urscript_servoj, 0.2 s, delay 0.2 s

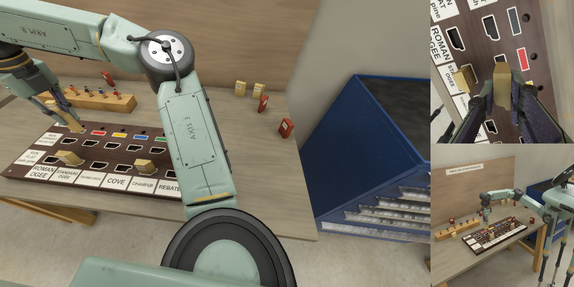R joints -20 115 -86 73 -67 100 22, 513 499 153, 0 1 -100, 96 -26 0, 18. Torso joints 607. Base. Head 9 52. Camera 231 12 470, 61 9 -78, 15 -99 0
servoj([-0.3462, 2.0062, -1.4997, 1.2815, -1.1661, 1.7454, 0.3773])
rq_move(217)
set_torso([0.607])
set_base([0.000, 0.000, 0.0000])
set_head([0.1499, 0.8997])

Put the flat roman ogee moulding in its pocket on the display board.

servoj([-0.5827, 1.9561, -1.5386, 1.1686, -1.2189, 1.7245, 0.2165])
rq_move(254)
